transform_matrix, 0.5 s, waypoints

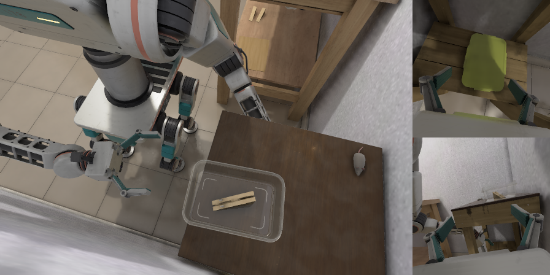R 350 282 482, -19 96 20, 98 20 -1, 144. L 277 601 76, 57 2 -82, 3 -100 0, 144. Camera 507 482 1064, -41 -14 -90, -28 96 -2
right matrix: 0.049 0.980 -0.194 0.350 -0.198 0.200 0.960 0.282 0.979 -0.009 0.204 0.482; gripper: 0.144
left matrix: 0.821 0.025 0.570 0.277 0.020 -1.000 0.015 0.601 0.570 -0.001 -0.822 0.076; gripper: 0.144

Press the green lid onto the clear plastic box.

right matrix: 0.049 0.980 -0.195 0.350 -0.198 0.200 0.959 0.282 0.979 -0.008 0.204 0.482
left matrix: 0.820 0.053 0.569 0.295 0.043 -0.999 0.032 0.588 0.570 -0.002 -0.822 0.058
